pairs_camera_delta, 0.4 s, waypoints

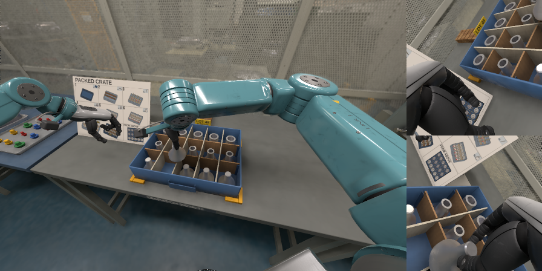R -93 25 458, 0 76 65, -32 -62 72, 8, tips 15 31 124, 15 63 125, 7 44 63. L -342 2 502, 0 75 66, -63 51 -58, 20, tips 15 -22 124, 15 -71 125, 7 -43 74. Base. Head -18 41. Camera 1350, 0 -75 -66

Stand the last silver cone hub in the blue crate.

R: position x=-47 y=+15 z=-1 rotation rx=+0.8 ry=+0.3 rz=+0.2 grip=-8 thumb thumb_x=+1 thumb_y=+12 thumb_z=-4 index index_x=+2 index_y=-11 index_z=-3 middle middle_x=+0 middle_y=+0 middle_z=+0 | L: position x=+1 y=+0 z=+0 rotation rx=-0.4 ry=-0.4 rz=+0.1 grip=-1 thumb thumb_x=+0 thumb_y=+0 thumb_z=+0 index index_x=+0 index_y=+1 index_z=+0 middle middle_x=+0 middle_y=+0 middle_z=+0 | base forward=+0 left=+0 turn_left=+0.0 | head pan=+0.1 tilt=+0.0
